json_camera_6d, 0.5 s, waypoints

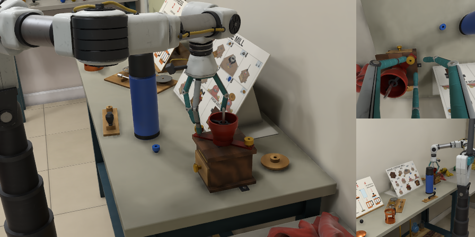R 68 13 1272, 5 89 46, 31 -45 84, 52, tips 0 -35 200, 27 16 199, -27 16 199. Base. Camera 733, -4 -89 -46
{"arm": {"position": [0.068, 0.013, 1.272], "rotation": [-0.950, -0.100, 0.295, 0.308, -0.447, 0.840], "gripper": 0.052, "thumb": [0.000, -0.035, 0.200], "index": [0.027, 0.016, 0.199], "middle": [-0.027, 0.016, 0.199]}, "base": [0.000, 0.000, 0.000]}

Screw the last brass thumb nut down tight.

{"arm": {"position": [0.055, 0.004, 1.292], "rotation": [-0.950, -0.102, 0.295, 0.309, -0.447, 0.839], "gripper": 0.048, "thumb": [0.000, -0.028, 0.199], "index": [0.028, 0.015, 0.199], "middle": [-0.027, 0.016, 0.200]}, "base": [0.000, 0.000, 0.000]}
